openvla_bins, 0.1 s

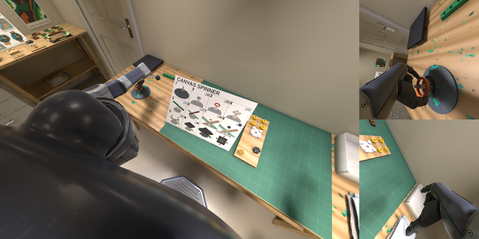R 615 170 370, 39 63 67, 41 -77 49, 72, tips 15 -12 123, 15 105 124, 6 44 75, -10 40 66, -21 39 60. L -301 -249 882, -43 55 72, 20 83 -52, 34, tips 15 -13 124, 15 -81 125, 6 -45 63, -10 -42 56, -22 -42 51. Base. Head 34 57. Camera 677, 0 -54 -84

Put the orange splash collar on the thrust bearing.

128 128 128 128 128 128 191 128 128 128 128 128 128 128 128 128 128 128 128 128 128 128 129 128 129 128 128 128 50 128 128 128 128 128 128 128 128 128 128 128 128 128 128 128 128 128 128 128 128
